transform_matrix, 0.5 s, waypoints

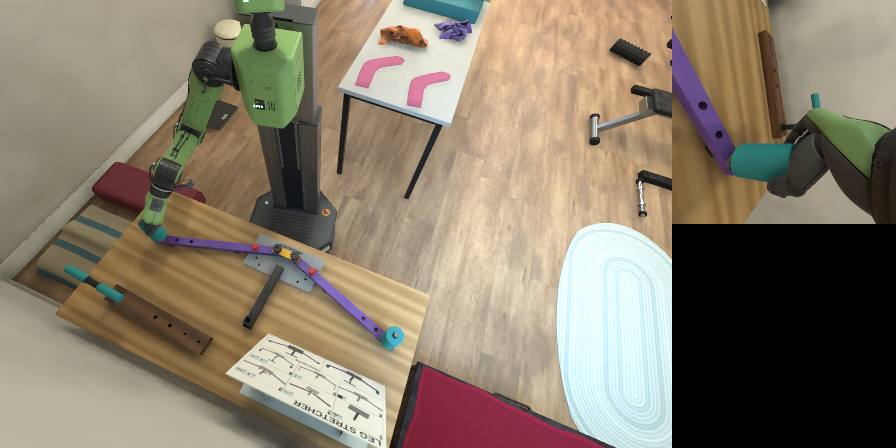R 474 -357 143, 14 -60 -79, 97 23 0, 32, tips 16 14 124, 15 77 125, 6 45 62, -11 43 56. Base. Camera 897 311 1139, -48 -3 -88, -16 99 5
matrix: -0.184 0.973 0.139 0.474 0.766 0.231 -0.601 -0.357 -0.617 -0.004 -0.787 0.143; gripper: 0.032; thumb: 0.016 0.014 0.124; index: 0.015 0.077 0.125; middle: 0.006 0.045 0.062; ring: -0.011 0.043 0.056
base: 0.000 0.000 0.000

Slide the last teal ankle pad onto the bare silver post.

matrix: -0.208 0.965 0.157 0.474 0.760 0.260 -0.595 -0.356 -0.615 -0.004 -0.788 0.121; gripper: 0.017; thumb: 0.016 0.026 0.123; index: 0.016 0.065 0.124
